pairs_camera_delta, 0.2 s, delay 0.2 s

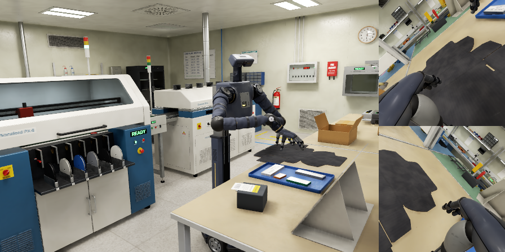R 620 138 1680, 16 98 14, 94 -11 -31, 96, tips 15 -12 123, 21 106 124, 4 106 125, -13 107 122, -28 104 102. L 680 129 1974, 16 98 7, -74 7 67, 96, tips 15 12 123, 21 -106 124, 4 -106 125, -13 -107 122, -28 -104 102. Base. Camera 1428, -3 -98 -19

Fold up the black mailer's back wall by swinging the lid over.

R: position x=+0 y=+0 z=+0 thumb thumb_x=+0 thumb_y=+0 thumb_z=+0 index index_x=+0 index_y=+0 index_z=+0 middle middle_x=+0 middle_y=-1 middle_z=+0 ring ring_x=+0 ring_y=+0 ring_z=+0 | L: position x=+0 y=+0 z=+0 rotation rx=+0.1 ry=+0.0 rz=+0.0 thumb thumb_x=+0 thumb_y=+0 thumb_z=+0 index index_x=+0 index_y=+0 index_z=+0 middle middle_x=+0 middle_y=+0 middle_z=+0 little little_x=+0 little_y=+0 little_z=+0 | base forward=-20 left=+0 turn_left=+0.3
